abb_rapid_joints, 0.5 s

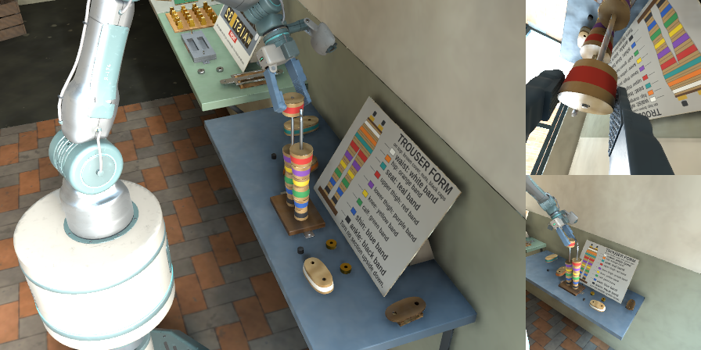R joints -15 18 104 -45 71 116, 544 -30 322, 11 -66 -74, 99 17 0, 55. Torso joints 109. Base. Camera -8 -1138 1041, 29 74 -60, 92 -39 -4
MoveAbsJ [-15.5,17.7,103.9,-45.3,70.6,116.2], vmax, fine, tool0;
g_MoveTo 54.9;
Set_torso [108.7];
Set_base [0.0,0.0,0.0];

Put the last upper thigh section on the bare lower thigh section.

MoveAbsJ [-15.5,25.3,109.9,-49.7,61.2,127.1], vmax, fine, tool0;
g_MoveTo 46.2;
